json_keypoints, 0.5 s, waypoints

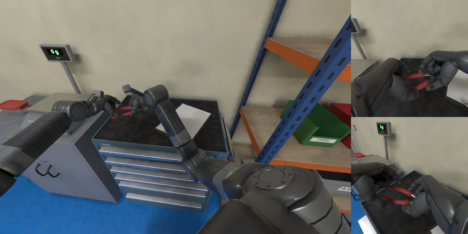R 619 -208 138, 35 43 -83, 90 -38 19, 26, tips 14 18 124, 16 74 125, 6 44 63, -10 41 57, -22 41 52. L 637 -163 147, -1 -62 -79, -91 33 -25, 39, tips 15 -9 125, 16 -83 125, 6 -43 71, -10 -41 63, -21 -40 56. Camera 63 -54 524, 61 -48 -63, -61 -79 0
{"right": {"points": [576.6, -260.2, 237.8, 598.5, -199.3, 134.2, 639.9, -216.8, 142.7], "thumb": [13.6, 18.2, 124.3], "index": [16.5, 73.8, 125.3], "middle": [6.0, 44.1, 63.4], "ring": [-9.6, 41.2, 56.7], "little": [-21.7, 41.1, 51.7]}, "left": {"points": [637.7, -89.0, 241.1, 609.8, -153.4, 139.4, 663.9, -173.1, 154.4], "thumb": [15.1, -8.8, 124.6], "index": [15.5, -83.3, 125.4], "middle": [6.2, -43.3, 71.2], "ring": [-9.9, -40.6, 62.9], "little": [-21.5, -39.8, 56.1]}}

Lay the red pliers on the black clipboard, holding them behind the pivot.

{"right": {"points": [572.2, -269.3, 233.6, 602.0, -211.4, 131.7, 629.6, -223.7, 137.5], "thumb": [18.6, 47.2, 116.3], "index": [19.0, 45.7, 117.0], "middle": [6.0, 44.6, 62.7], "ring": [-10.1, 42.5, 55.9], "little": [-21.3, 41.1, 51.8]}, "left": {"points": [626.2, -38.4, 299.1, 593.5, -101.1, 196.1, 657.2, -124.2, 213.7], "thumb": [15.2, -2.6, 124.6], "index": [15.5, -90.5, 125.3], "middle": [6.2, -43.4, 74.1], "ring": [-9.9, -40.7, 65.9], "little": [-21.5, -39.8, 58.0]}}
